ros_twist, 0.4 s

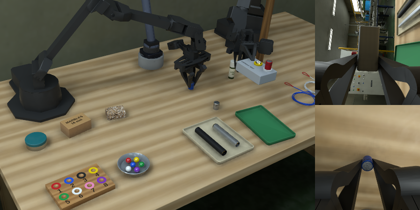R 231 23 804, 0 -1 -100, 18 -98 1, 19. L 420 113 951, 90 -43 0, 0 -1 -100, 32. Camera 1269 -829 1597, -69 47 -55, 54 84 4

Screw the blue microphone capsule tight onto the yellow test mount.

right_twist: {linear: {x: 0.001, y: 0.001, z: 0.214}, angular: {x: 0.02, y: -0.01, z: 0.12}}
right_gripper: {position: 0.014}
left_twist: {linear: {x: 0.000, y: 0.000, z: 0.001}, angular: {x: -0.01, y: 0.00, z: 0.00}}
left_gripper: {position: 0.027}
